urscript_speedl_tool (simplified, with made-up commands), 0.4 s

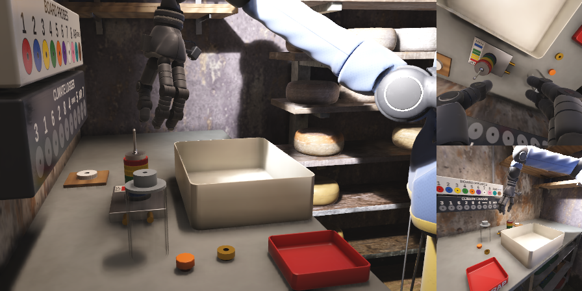R -131 137 803, -17 98 -13, 57 -1 -82, 68, tips 0 -46 177, 15 45 178, -15 45 178. Base. Camera 1222, 0 24 97, 100 1 0

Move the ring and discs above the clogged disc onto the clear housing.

speedl(in_tool([-0.022, -0.176, 0.005, 0.20, -0.12, 0.83]), a=5)
rq_move(140)
set_thumb([0.000, 0.000, 0.000])
set_index([0.000, 0.000, 0.000])
set_middle([0.000, 0.000, 0.000])
set_base([0.000, 0.000, 0.002])
